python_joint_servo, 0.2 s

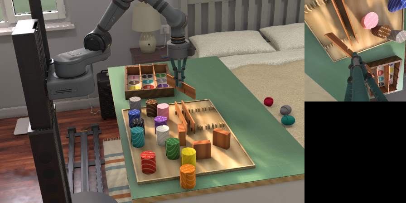R joints -30 55 29 100 -15 58 28, 537 -83 131, 1 0 -100, -93 -35 -1, 10. Torso joints 799. Base. Camera 156 -1715 861, 14 89 -44, 98 -18 -5
arm.servo_j([-0.517, 0.964, 0.515, 1.753, -0.259, 1.011, 0.484])
arm.gripper.move(0.010)
torso.move(0.799)
base.move(0.000, 0.000, 0.000)

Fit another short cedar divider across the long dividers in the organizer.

arm.servo_j([-0.624, 0.979, 0.453, 1.840, -0.249, 0.980, 0.436])
arm.gripper.move(0.000)
